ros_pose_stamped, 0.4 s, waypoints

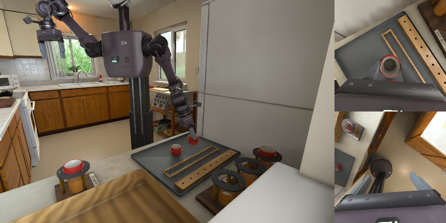R 374 -239 514, 0 0 -100, 0 -100 0, 110. L 244 466 103, -12 36 -93, 94 33 0, 57. Base. Camera 1059 557 452, -93 -27 -26, -27 96 -1
right_pose: {position: {x: 0.3741, y: -0.2393, z: 0.5136}, orientation: {x: 1.000, y: 0.000, z: -0.001, w: 0.000}}
right_gripper: {position: 0.1100}
left_pose: {position: {x: 0.2436, y: 0.4664, z: 0.1031}, orientation: {x: -0.566, y: -0.801, z: -0.113, w: 0.157}}
left_gripper: {position: 0.0571}
base: {forward: 0.0000, left: 0.0000, turn_left: 0.000}

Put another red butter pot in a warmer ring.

right_pose: {position: {x: 0.3746, y: -0.2384, z: 0.5136}, orientation: {x: 1.000, y: 0.000, z: 0.000, w: 0.000}}
left_pose: {position: {x: 0.3495, y: 0.5830, z: 0.1482}, orientation: {x: -0.634, y: -0.749, z: -0.124, w: 0.146}}
left_gripper: {position: 0.0523}
base: {forward: -0.0001, left: 0.0000, turn_left: 0.000}
